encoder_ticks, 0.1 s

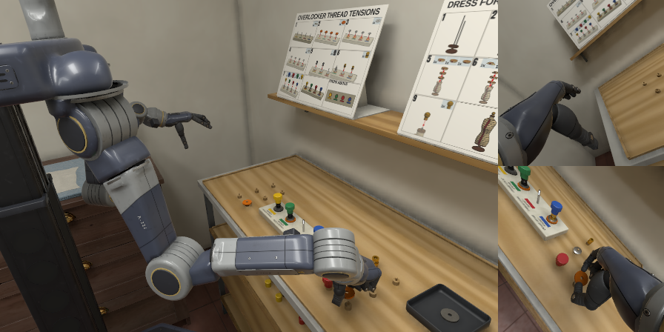R joints 51 26 -9 75 41 -86 -61, 465 -420 42, 0 8 -100, 92 39 3, 14, tips 17 26 107, 17 66 108, 7 45 63, -10 43 56, -22 42 51. L joints 22 -7 30 127 51 -72 -43, 399 350 202, 50 0 -87, -87 0 -50, 96, tips 15 12 123, 21 -106 124, 4 -106 125, -13 -107 122, -28 -104 102. Torso joints 587. Base. Camera 93 -819 589, 36 84 -41, 90 -43 -8
2632,2343,1941,2905,2510,1064,1356,14,17,26,107,17,66,108,7,45,63,-10,43,56,-22,42,51,2298,1971,2385,3497,2633,1226,1558,96,15,12,123,21,-106,124,4,-106,125,-13,-107,122,-28,-104,102,587,0,0,2048

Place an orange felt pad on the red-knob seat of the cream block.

2597,2328,1928,2977,2501,1041,1421,0,18,38,102,20,52,101,7,45,63,-11,43,56,-22,42,51,2299,1971,2386,3496,2634,1225,1558,96,15,12,123,21,-106,124,4,-106,125,-13,-107,122,-28,-104,102,587,0,0,2048
